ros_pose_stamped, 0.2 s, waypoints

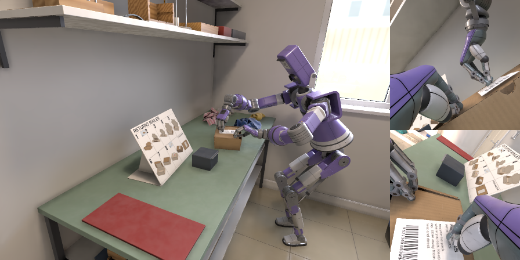R 618 18 894, 1 1 -100, 58 82 1, 0, tips 16 48 122, 22 51 126, 7 48 124, -12 50 122. L 537 114 884, 79 -11 -61, -60 8 -79, 0, tips 14 -50 121, 21 -54 127, 4 -51 125, -12 -51 121. Base. Camera 764 1480 1410, 3 -94 -34, -100 -4 2
right_pose: {position: {x: 0.6178, y: 0.0176, z: 0.8941}, orientation: {x: 0.304, y: 0.953, z: 0.004, w: 0.002}}
right_gripper: {position: 0.0000}
right_thumb: {thumb_x: 0.0157, thumb_y: 0.0481, thumb_z: 0.1215}
right_index: {index_x: 0.0222, index_y: 0.0509, index_z: 0.1257}
right_middle: {middle_x: 0.0072, middle_y: 0.0478, middle_z: 0.1237}
right_ring: {ring_x: -0.0123, ring_y: 0.0504, ring_z: 0.1219}
left_pose: {position: {x: 0.5373, y: 0.1137, z: 0.8844}, orientation: {x: -0.591, y: 0.674, z: -0.334, w: 0.291}}
left_gripper: {position: 0.0000}
left_thumb: {thumb_x: 0.0143, thumb_y: -0.0500, thumb_z: 0.1214}
left_index: {index_x: 0.0214, index_y: -0.0535, index_z: 0.1265}
left_middle: {middle_x: 0.0043, middle_y: -0.0511, middle_z: 0.1251}
left_ring: {ring_x: -0.0124, ring_y: -0.0510, ring_z: 0.1215}
base: {forward: 0.0000, left: 0.0000, turn_left: 0.000}

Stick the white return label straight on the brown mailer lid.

right_pose: {position: {x: 0.6188, y: 0.0145, z: 0.8860}, orientation: {x: 0.304, y: 0.953, z: -0.002, w: 0.000}}
right_thumb: {thumb_x: 0.0196, thumb_y: 0.0769, thumb_z: 0.1031}
right_index: {index_x: 0.0186, index_y: 0.0276, index_z: 0.1136}
right_middle: {middle_x: 0.0053, middle_y: 0.0385, middle_z: 0.1187}
right_ring: {ring_x: -0.0123, ring_y: 0.0505, ring_z: 0.1220}
left_pose: {position: {x: 0.5399, y: 0.1142, z: 0.8792}, orientation: {x: -0.593, y: 0.674, z: -0.330, w: 0.291}}
left_thumb: {thumb_x: 0.0193, thumb_y: -0.0750, thumb_z: 0.1064}
left_index: {index_x: 0.0187, index_y: -0.0284, index_z: 0.1141}
left_middle: {middle_x: 0.0048, middle_y: -0.0411, middle_z: 0.1196}
left_ring: {ring_x: -0.0124, ring_y: -0.0470, ring_z: 0.1215}
